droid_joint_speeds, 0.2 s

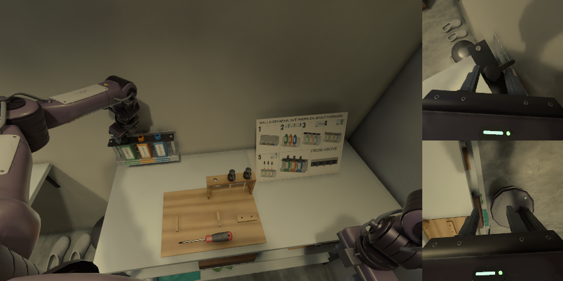R joints 94 72 -114 131 -74 -15 35, 327 -278 230, 2 -4 -100, -92 -38 0, 50. L joints 84 50 -104 57 -70 -21 -2, 575 537 223, 9 46 -88, 98 -18 0, 46. Torso joints 919. Base. Head 16 47. Camera 135 22 809, 65 19 -73, 28 -96 0

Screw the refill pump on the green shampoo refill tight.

[0.00, 0.00, 0.00, 0.00, 0.00, 0.00, -0.01, 0.54, -0.02, -0.12, 0.03, -0.20, -0.10, 0.03, 0.16, 0.75, 0.000, 0.000, 0.000, 0.00, 0.00, 0.00]
